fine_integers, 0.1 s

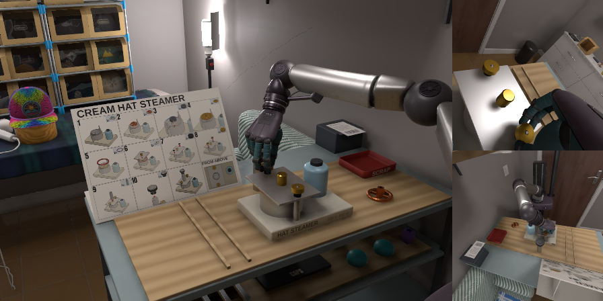R 607 112 127, 1 0 -100, -45 89 0, 20, tips 16 29 124, 24 64 125, 6 65 125, -10 42 56, -22 41 51. Base. Camera -161 690 586, 79 -47 -40, -52 -86 -2
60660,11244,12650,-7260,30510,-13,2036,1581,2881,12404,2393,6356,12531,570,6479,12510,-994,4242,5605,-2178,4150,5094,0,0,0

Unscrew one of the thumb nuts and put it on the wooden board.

60754,11231,12689,-7198,30580,22,737,1581,2781,12404,2393,6456,12531,570,6579,12510,-1007,4268,5595,-2139,4150,5086,-18,2,1
